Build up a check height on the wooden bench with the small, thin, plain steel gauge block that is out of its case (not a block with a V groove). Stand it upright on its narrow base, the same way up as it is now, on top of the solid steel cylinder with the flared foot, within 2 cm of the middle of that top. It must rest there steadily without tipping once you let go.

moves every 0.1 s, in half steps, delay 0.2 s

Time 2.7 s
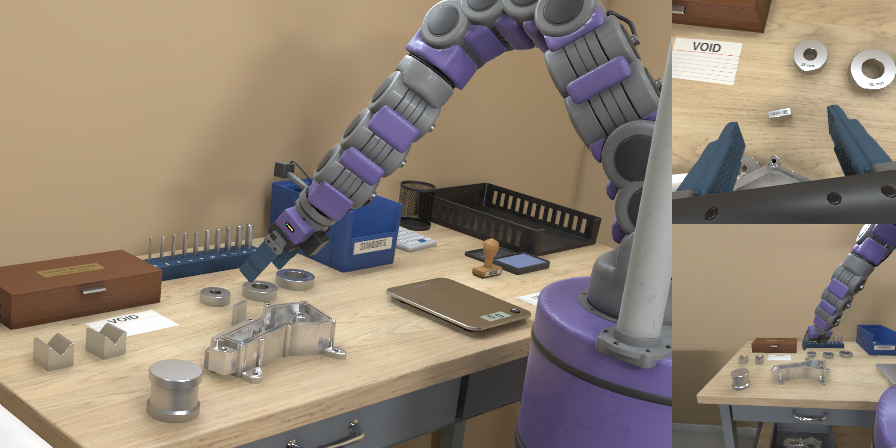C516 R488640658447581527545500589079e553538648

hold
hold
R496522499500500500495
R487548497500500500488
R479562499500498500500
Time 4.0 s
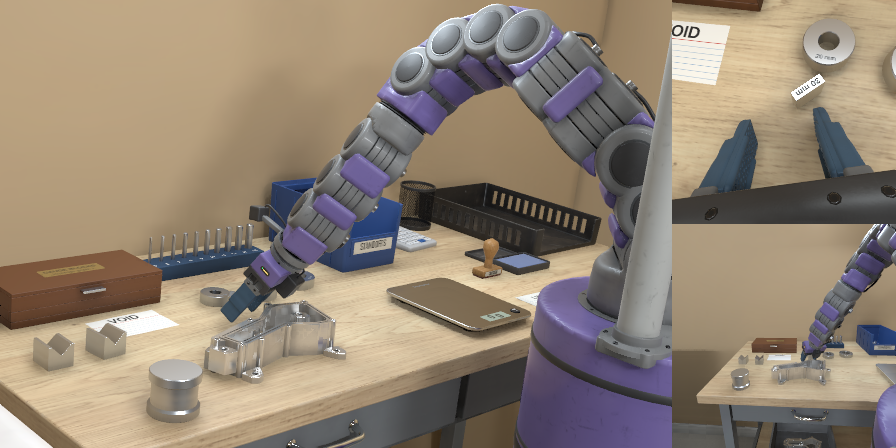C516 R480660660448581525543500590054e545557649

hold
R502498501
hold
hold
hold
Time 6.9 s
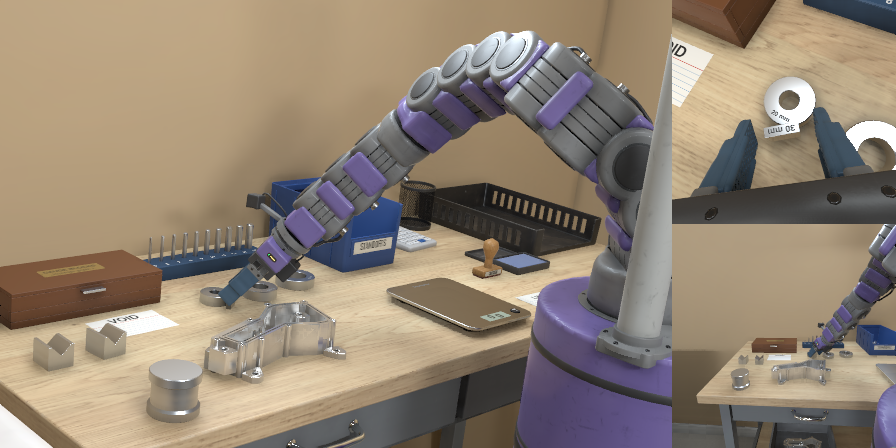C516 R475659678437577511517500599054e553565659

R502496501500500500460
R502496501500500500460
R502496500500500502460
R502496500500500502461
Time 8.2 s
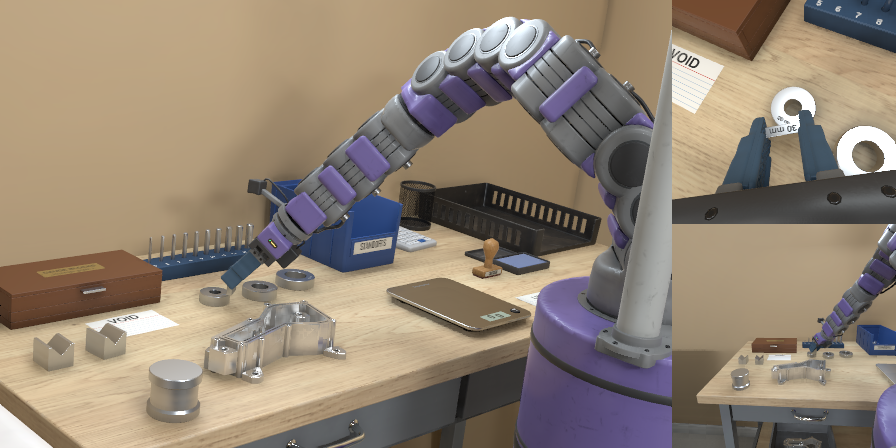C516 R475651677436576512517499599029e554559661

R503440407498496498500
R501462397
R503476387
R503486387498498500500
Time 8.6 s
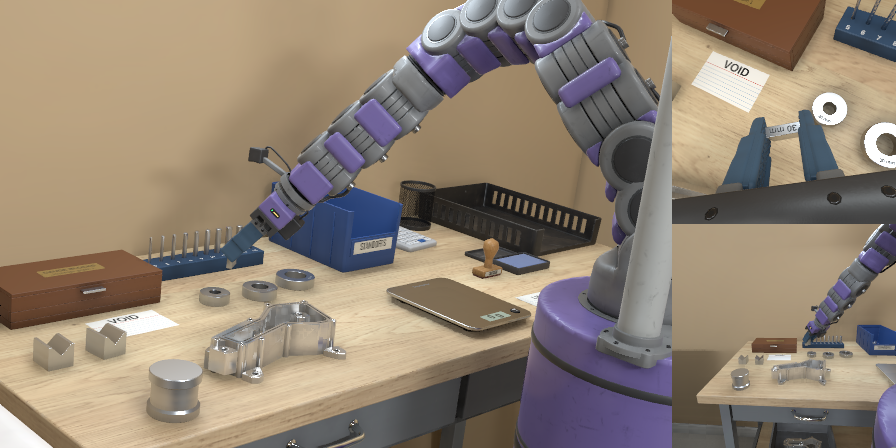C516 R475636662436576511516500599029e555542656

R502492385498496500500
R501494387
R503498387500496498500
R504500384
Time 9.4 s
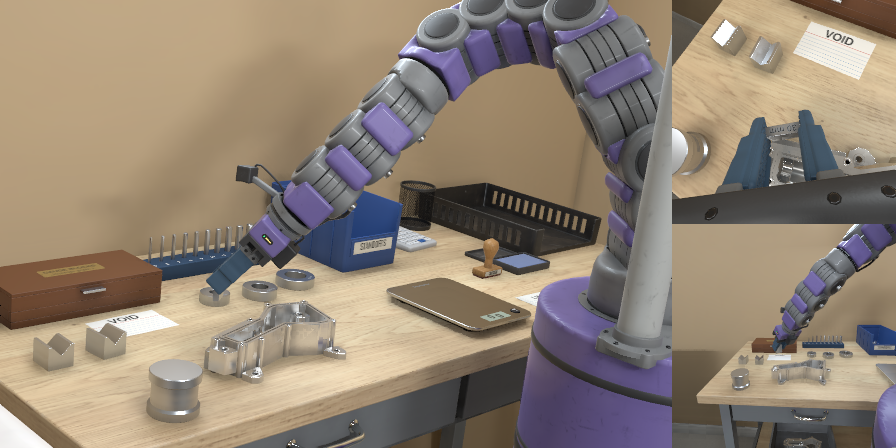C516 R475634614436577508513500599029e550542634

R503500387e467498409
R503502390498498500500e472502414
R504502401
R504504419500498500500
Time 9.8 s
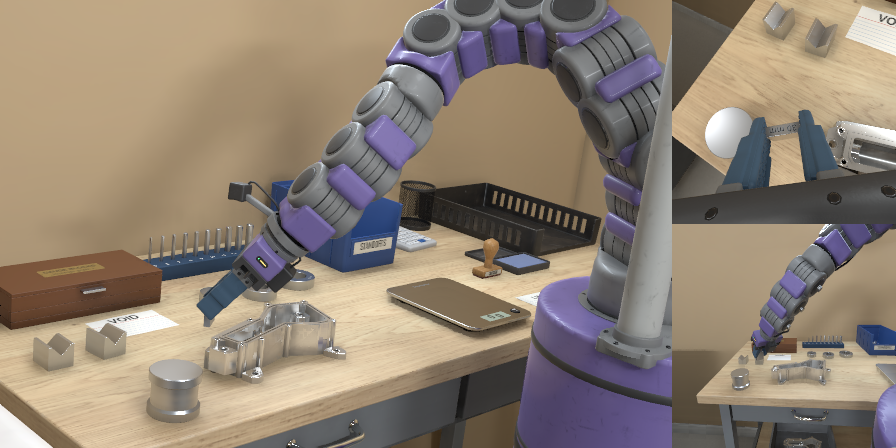C516 R474634590436576508512500599029e543541617

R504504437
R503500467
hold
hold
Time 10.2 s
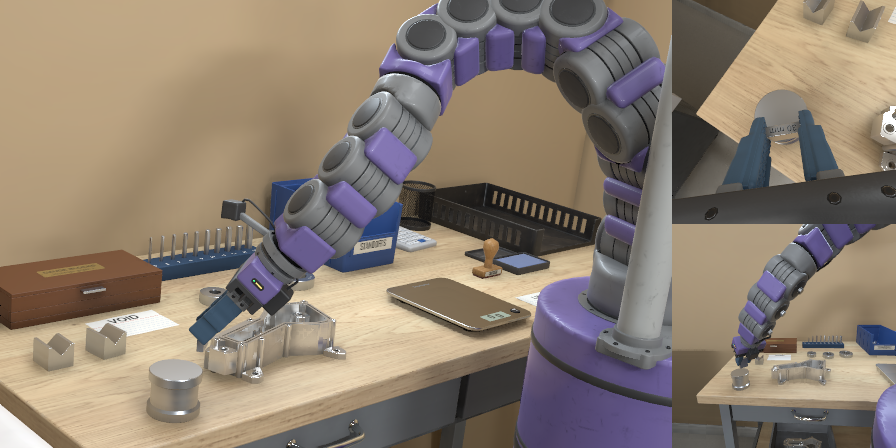C516 R474636575436577507511500599029e539542602

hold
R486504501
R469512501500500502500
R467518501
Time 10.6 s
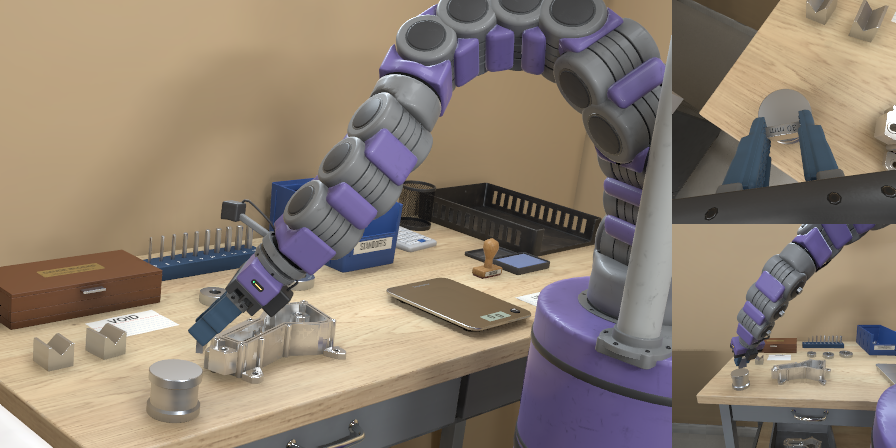C516 R474636573436577507511500599029e539542601

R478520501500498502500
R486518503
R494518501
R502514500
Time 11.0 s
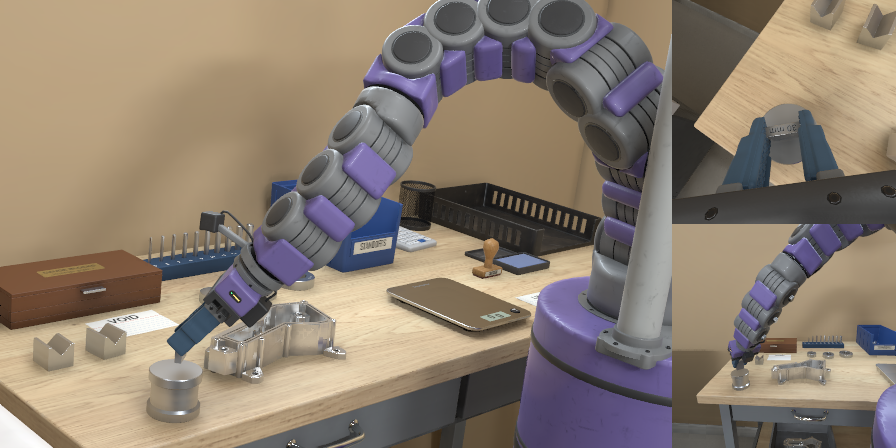C516 R467641574436576507510500599029e535546598

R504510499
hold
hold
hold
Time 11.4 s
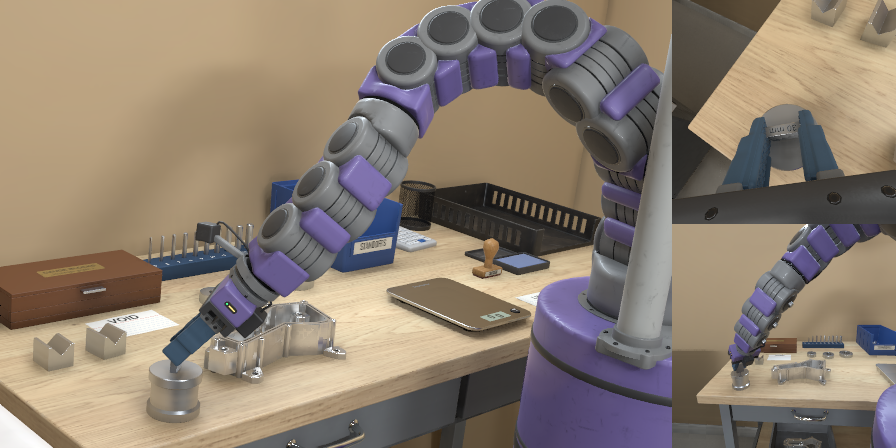C516 R466644574435576507510500599029e534549598

R502498501500500500515
hold
hold
hold
R506494499500500500540
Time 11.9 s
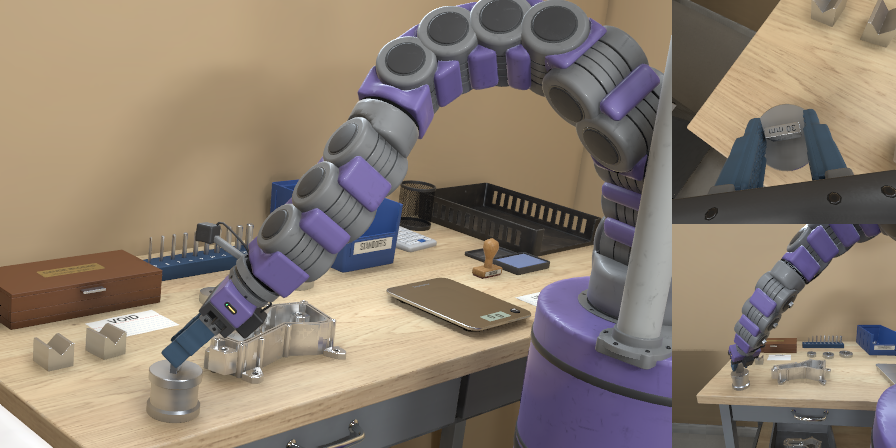C516 R466644574435576507510500599042e534549598

R512484499500500500540
R518470498500500500540
R526456498500500500532
R534446498
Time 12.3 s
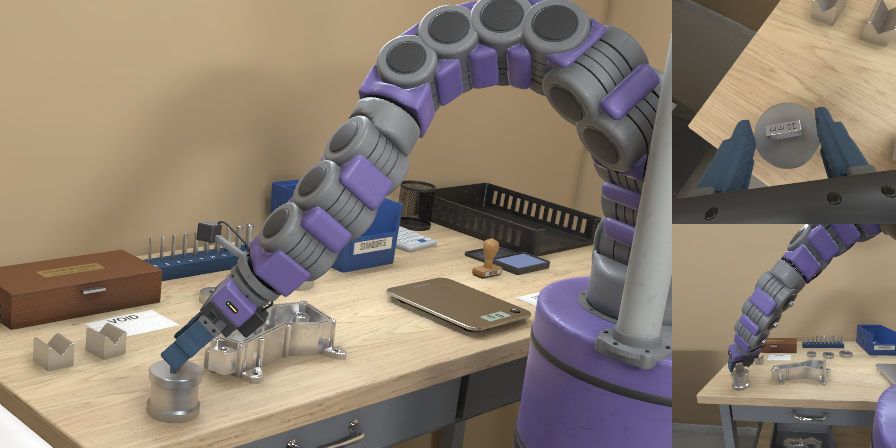C516 R467643574435576506510500599062e535548598

R545438498
R550436495e532448505
R544438496e531450503
R538454495e527460500
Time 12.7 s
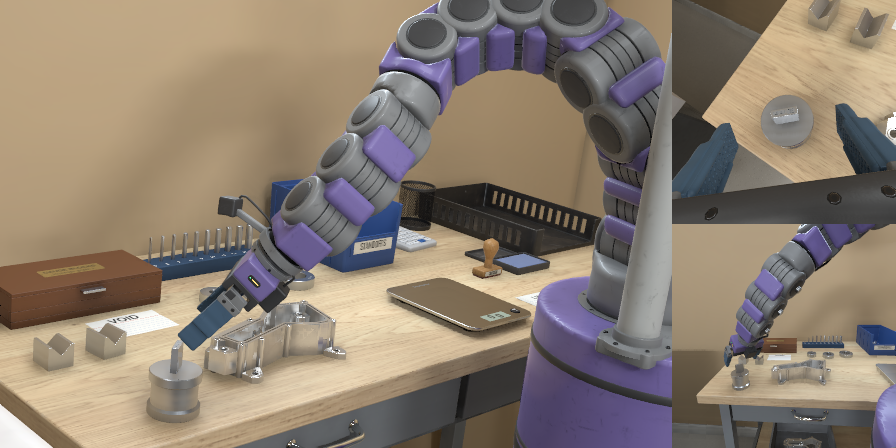C516 R474633573435576506510500600094e540541602

R522472499e514478499
hold
hold
hold
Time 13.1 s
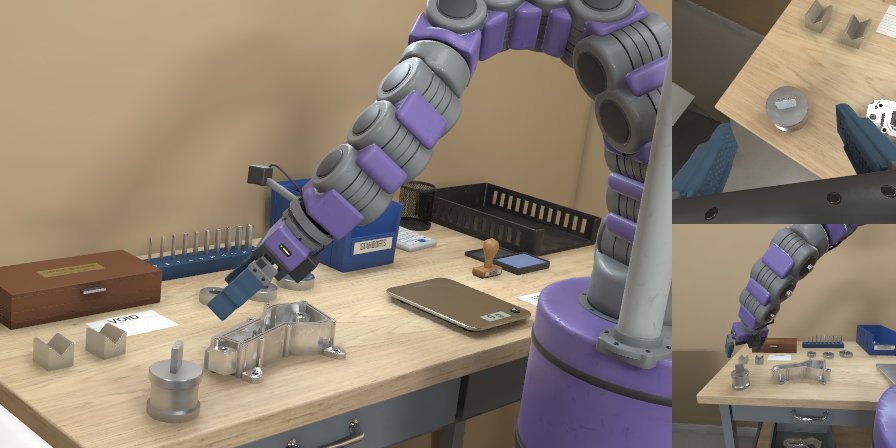C516 R481623573435576507510500599094e547532603

R504496499
hold
R504496499
hold
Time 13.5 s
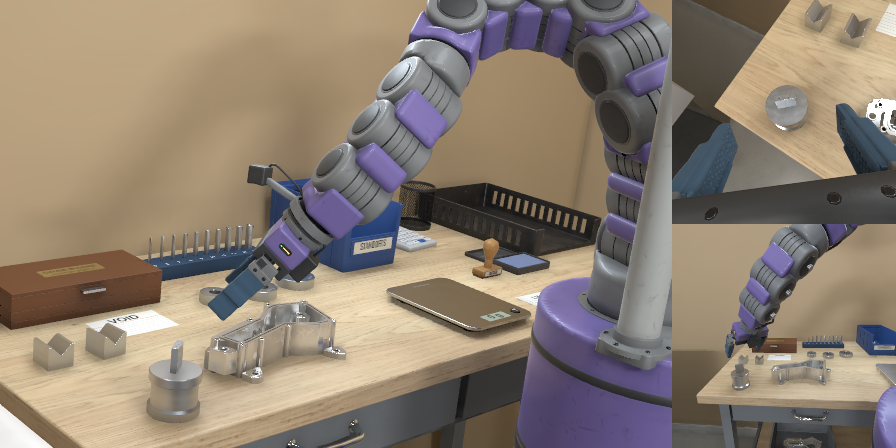C516 R481623572436576507510500599094e547532603

R502496500
R502496500
hold
hold
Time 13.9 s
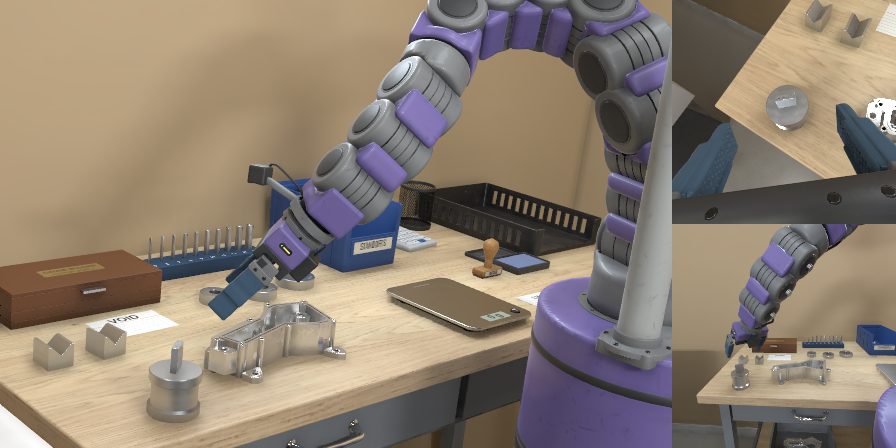C516 R481623572436576507510500599094e547532603

hold
hold
hold
hold
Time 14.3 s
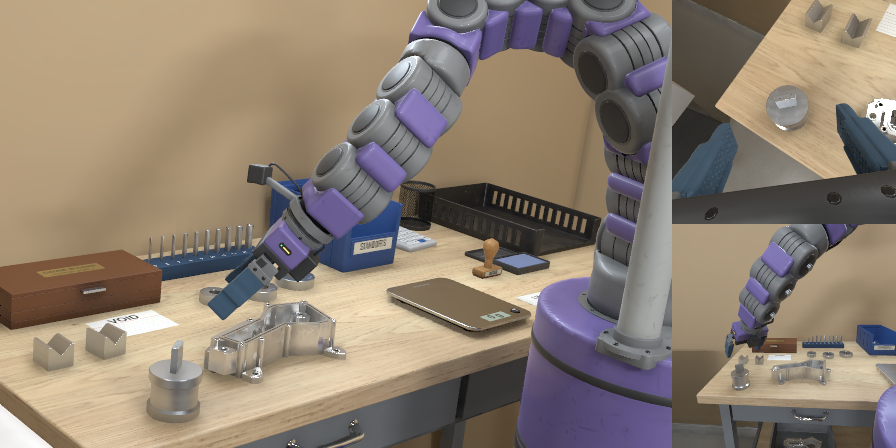C516 R481623572436576507510500599094e547532603

done
